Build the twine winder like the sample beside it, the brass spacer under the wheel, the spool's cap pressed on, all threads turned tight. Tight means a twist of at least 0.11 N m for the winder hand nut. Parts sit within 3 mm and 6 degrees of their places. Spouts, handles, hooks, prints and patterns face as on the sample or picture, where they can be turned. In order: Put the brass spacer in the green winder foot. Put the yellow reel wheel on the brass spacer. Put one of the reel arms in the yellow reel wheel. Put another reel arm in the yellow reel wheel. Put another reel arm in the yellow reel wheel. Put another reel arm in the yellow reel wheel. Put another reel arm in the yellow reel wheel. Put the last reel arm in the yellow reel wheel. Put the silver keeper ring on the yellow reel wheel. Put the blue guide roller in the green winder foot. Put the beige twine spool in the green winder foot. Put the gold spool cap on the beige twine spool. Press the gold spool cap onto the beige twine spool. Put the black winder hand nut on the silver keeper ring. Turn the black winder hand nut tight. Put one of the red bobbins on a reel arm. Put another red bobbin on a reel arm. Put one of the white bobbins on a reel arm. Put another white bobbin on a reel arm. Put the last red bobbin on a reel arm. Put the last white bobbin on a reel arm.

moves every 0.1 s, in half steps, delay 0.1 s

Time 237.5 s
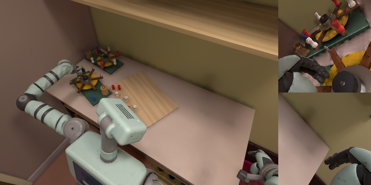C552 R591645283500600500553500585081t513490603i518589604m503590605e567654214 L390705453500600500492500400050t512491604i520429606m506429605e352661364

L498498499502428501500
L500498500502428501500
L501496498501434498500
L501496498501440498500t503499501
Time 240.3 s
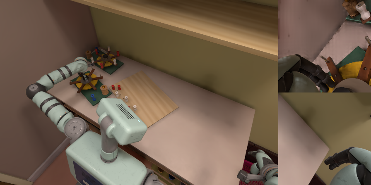C552 R591645283500600500553500585081t513490603i518589604m503590605e567654214 L391705453500600500575500434043t511506604i520451606m506449605e361657377

Lm500505500
L498498499m500505500
Lt501494502i499501500m499501499
Lt501485502i498504498m499504497
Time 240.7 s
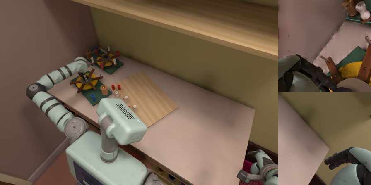C552 R591645283500600500553500585081t513490603i518589604m503590605e567654214 L391705453500600500575500434038t512507604i520458605m506456606e361657377

Lt501475502i497508496m499507495
Lt502471501i497509495m499508495
Li498509495
Li498511495
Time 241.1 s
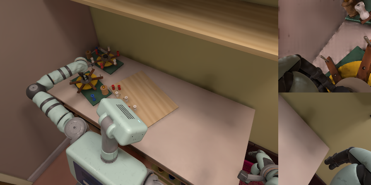C552 R592645283500600500553500585081t513490603i518589604m503590605e567654214 L391705452500600500575500434029t511502605i519459604m505461602e362657377

Lt505476500i498512494
Lt506476500
Lt507476500
hold
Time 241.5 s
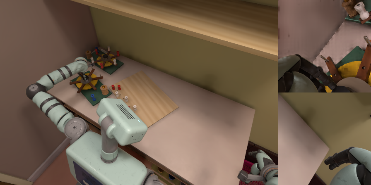C552 R592645283500600500553500585081t513490603i518589604m503590605e567654214 L391705452500600500575500433026t509500605i521459604m504464600e361657377

Lt508476500
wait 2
Lt509476500
L494498501500500500500
L494498501500510500500t510476500i494513493
L495498504500520500500
L495498504500528500500
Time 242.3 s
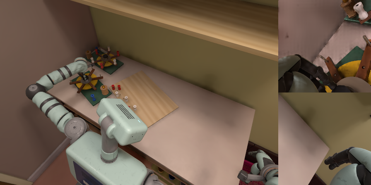C552 R592645283500600500553500585081t513490603i518589604m503590605e567654214 L391705452500600500572500431026t511500605i521459604m504465599e361657377

L494498501501532498500
L494498501500536500500
L494498501500538500500t502477500i495513493
L494498498500538500500e484512481
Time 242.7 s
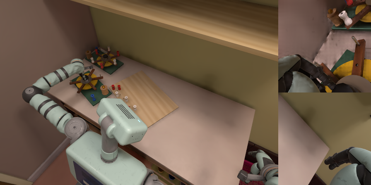C552 R592645283500600500553500585081t513490603i518589604m503590605e567654214 L391705453500600500553500415026t517500605i521458605m504465599e358658373

L494498498500534500500
L494500498500530500500t497478500i495515493
L496498499500524500500
L497498498500512500500t498483499
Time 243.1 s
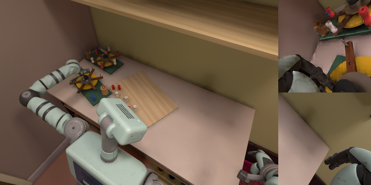C552 R591645283500600500553500585081t513490603i518589604m503590605e567654214 L391705453500600500530500405021t517495606i520458605m504465599e355660368

L495500496500504500500t497484499
Li495515492
hold
L495498496500502500500t497485499
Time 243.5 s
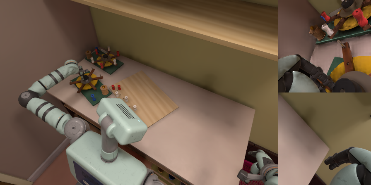C552 R592645283500600500553500585081t513490603i518589604m503590605e567654214 L391705453500600500525500403020t517493606i521457605m504465599e354660367

L495498496500512500500
L495498496500522500500t496485499i496515493
L495498496500528500500t498473493i494518491m499508499
L502496497500534500500t502477492i497510495
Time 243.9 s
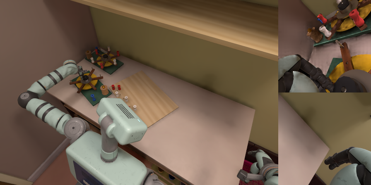C552 R591645284500600500553500585081t513490603i518589604m503590605e567654214 L390705453500600500516500401009t513485606i518463603m504465599e353660366

L505494496500538500500t502484494i500501500m500503500
L505494496501536498500
L505494496501522498500t500498502i503490505m501489506
Lt500497502m501489505
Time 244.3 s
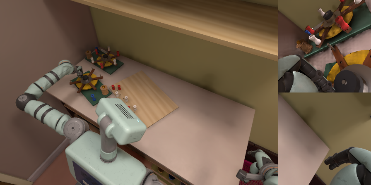C552 R591645284500600500553500585081t513490603i518589604m503590605e567654214 L389705453500600500490500400000t512474603i517468601m504469600e352661364

Lt500495501
Lt501493500
L504498498t500493500
Lt500494500
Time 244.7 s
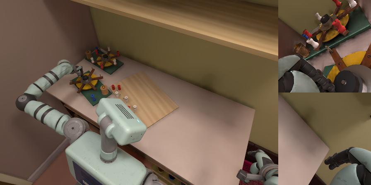C552 R591645283500600500553500585081t513490603i518589604m503590605e567654214 L390705453501600501487501401000t512471605i519462604m505458605e352662364

L501496498t500494500
Lt501489496i499503499m500505498
Lt502481492i498507497m499508496
Lt503481491i498508496m499509495
